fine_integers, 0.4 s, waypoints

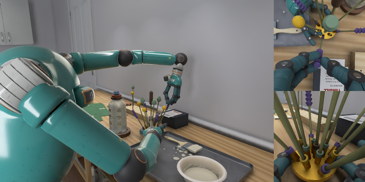R 478 216 34, 26 94 -21, 96 -23 14, 88, tips 0 -56 150, 12 76 146, -12 24 146. L 582 236 171, -29 -7 -95, -38 92 5, 1, tips 0 10 145, 12 -8 147, -12 -9 146. Base. Camera 211 -711 447, 20 96 -21, 98 -21 -3
47813,21639,3384,-15176,-13393,-13616,8843,0,-5562,15020,1152,7578,14561,-1152,2404,14631,58171,23602,17118,5575,-27791,163,138,0,1006,14515,1152,-753,14650,-1152,-931,14639,0,0,0

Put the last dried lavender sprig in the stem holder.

47814,21640,3340,-15192,-13384,-13591,7334,0,-5241,15076,1151,7585,14554,-1152,1880,14449,57689,23655,16232,5573,-27789,165,0,0,444,14279,1152,-371,14502,-1151,-529,14477,-2,-2,0
